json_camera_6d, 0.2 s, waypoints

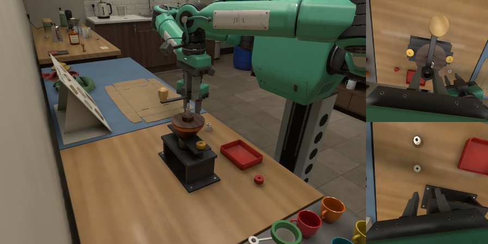R 34 -32 952, 0 88 48, 78 30 -55, 38. L 26 -83 750, -2 88 48, -48 -43 77, 25. Base. Camera 568, 1 -88 -48
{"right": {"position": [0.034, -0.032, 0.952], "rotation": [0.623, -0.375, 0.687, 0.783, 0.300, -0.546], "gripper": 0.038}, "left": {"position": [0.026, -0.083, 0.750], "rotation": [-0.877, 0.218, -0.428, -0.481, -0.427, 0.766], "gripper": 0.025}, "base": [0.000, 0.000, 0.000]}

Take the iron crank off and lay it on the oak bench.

{"right": {"position": [0.030, -0.066, 0.897], "rotation": [0.656, -0.363, 0.662, 0.755, 0.315, -0.576], "gripper": 0.054}, "left": {"position": [0.055, -0.051, 0.731], "rotation": [-0.877, 0.220, -0.428, -0.481, -0.427, 0.766], "gripper": 0.000}, "base": [0.000, 0.000, 0.000]}
